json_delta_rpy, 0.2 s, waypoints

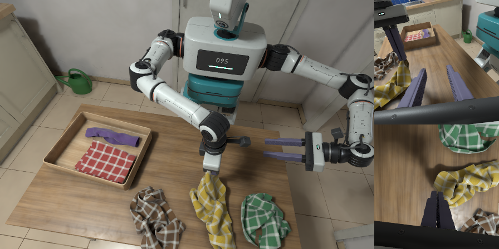R 540 22 154, 2 17 -98, 99 -11 0, 3. L 442 205 206, -18 -89 -43, -98 21 0, 46. Base. Camera 829 -77 800, -59 -3 -80, -14 99 6

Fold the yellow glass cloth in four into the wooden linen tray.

{"right": {"position": {"x": -9.7, "y": -9.9, "z": 33.9}, "rotation": {"roll": 3.1, "pitch": -0.8, "yaw": 1.0}, "grip": 0.01}, "left": {"position": {"x": 0.0, "y": -0.2, "z": -0.1}, "rotation": {"roll": 0.1, "pitch": 0.0, "yaw": 0.0}}, "base": {"forward": -0.2, "left": 0.0, "turn_left": 0.0}}
